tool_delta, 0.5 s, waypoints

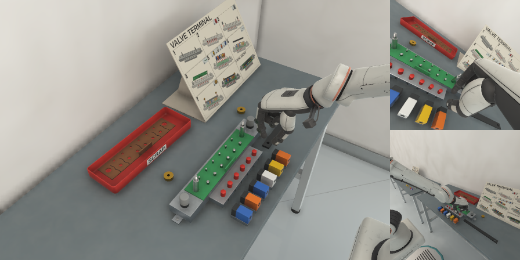R 214 779 782, -6 100 5, -76 -7 64, 6, tips 22 46 177, 22 86 178, 9 62 105, -14 57 94, -30 55 84. Base. Camera 1695, -1 69 72, 100 1 0

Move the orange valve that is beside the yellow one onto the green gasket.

R500500500500500500501t500500500i500500500m500500500r500501499l500500500 B472457499
